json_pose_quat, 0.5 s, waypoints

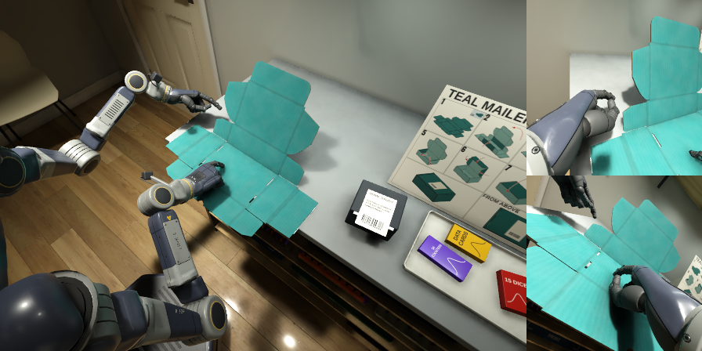R 475 13 808, 37 4 -93, 93 8 37, 0, tips 33 78 95, 28 107 122, 6 40 64, -10 37 59, -22 37 55. L 616 207 874, 1 -72 -69, -100 -2 0, 0, tips 33 -78 94, 29 -110 122, 6 -40 64, -10 -38 58, -22 -37 55. Base. Camera 234 -447 1505, 42 42 -80, 68 -74 -3
{"right": {"position": [0.475, 0.013, 0.808], "rotation": [0.123, 0.663, 0.725, 0.141], "gripper": 0.000, "thumb": [0.033, 0.078, 0.095], "index": [0.028, 0.107, 0.122], "middle": [0.006, 0.040, 0.064], "ring": [-0.010, 0.037, 0.059], "little": [-0.022, 0.037, 0.055]}, "left": {"position": [0.616, 0.207, 0.874], "rotation": [0.274, 0.656, -0.645, 0.280], "gripper": 0.000, "thumb": [0.033, -0.078, 0.094], "index": [0.029, -0.110, 0.122], "middle": [0.006, -0.040, 0.064], "ring": [-0.010, -0.038, 0.058], "little": [-0.022, -0.037, 0.055]}, "base": [0.000, 0.000, 0.000]}

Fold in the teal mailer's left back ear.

{"right": {"position": [0.472, 0.012, 0.797], "rotation": [0.112, 0.666, 0.727, 0.120], "index": [0.025, 0.086, 0.127], "middle": [0.005, 0.040, 0.064], "ring": [-0.010, 0.038, 0.059], "little": [-0.021, 0.037, 0.055]}, "left": {"position": [0.591, 0.185, 0.856], "rotation": [0.320, 0.630, -0.673, 0.219], "index": [0.029, -0.109, 0.122], "little": [-0.021, -0.037, 0.055]}}
